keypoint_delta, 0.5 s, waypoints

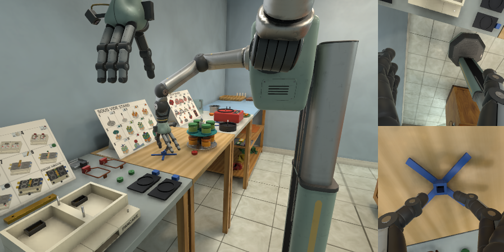R -151 417 1064, -1 100 0, 72 0 -70, 37, tips 0 -29 145, 23 102 129, 0 26 147, -23 101 131. L -119 6 454, 0 100 0, 30 0 95, 126, tips 0 76 145, 23 -74 147, 0 -74 147, -23 -74 147. Base. Camera 466, -1 27 96, 100 2 0

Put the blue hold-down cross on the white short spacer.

R500530501503501497496501503t500500500i500500500m500500500r500502498 L500500500500500500500500500 B500500500
